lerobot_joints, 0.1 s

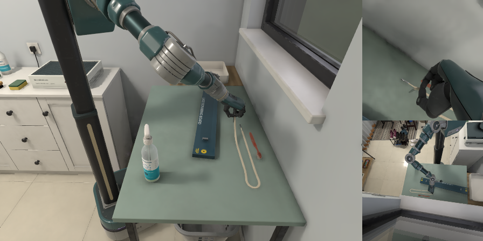R joints 30 62 -70 94 5 -52 98, 503 -371 69, 11 -6 -99, 85 -50 13, 0, tips 17 40 107, 19 51 108, 7 45 65, -10 42 57, -22 41 52. Torso joints 893. Base. Camera -90 -982 638, 37 72 -58, 89 -46 -1
{"j1.pos": 30.0, "j2.pos": 62.2, "j3.pos": -69.7, "j4.pos": 93.7, "j5.pos": 4.8, "j6.pos": -51.8, "j7.pos": 98.4, "grip.pos": 0, "thumb_x.pos": 17.5, "thumb_y.pos": 39.7, "thumb_z.pos": 106.9, "index_x.pos": 19.2, "index_y.pos": 51.2, "index_z.pos": 107.7, "middle_x.pos": 6.6, "middle_y.pos": 44.8, "middle_z.pos": 64.5, "ring_x.pos": -10.1, "ring_y.pos": 41.9, "ring_z.pos": 57.3, "little_x.pos": -21.7, "little_y.pos": 40.8, "little_z.pos": 52.4, "t1.pos": 893.4, "forward.pos": 0.0, "left.pos": 0.0, "turn_left.pos": 0.0}

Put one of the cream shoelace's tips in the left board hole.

{"j1.pos": 29.4, "j2.pos": 59.2, "j3.pos": -69.8, "j4.pos": 95.3, "j5.pos": -0.6, "j6.pos": -55.9, "j7.pos": 100.9, "grip.pos": 0, "thumb_x.pos": 17.8, "thumb_y.pos": 44.6, "thumb_z.pos": 104.3, "index_x.pos": 19.8, "index_y.pos": 47.1, "index_z.pos": 105.2, "middle_x.pos": 6.5, "middle_y.pos": 44.3, "middle_z.pos": 64.5, "ring_x.pos": -10.3, "ring_y.pos": 42.1, "ring_z.pos": 57.0, "little_x.pos": -21.3, "little_y.pos": 40.7, "little_z.pos": 52.7, "t1.pos": 893.5, "forward.pos": 0.0, "left.pos": 0.0, "turn_left.pos": 0.0}
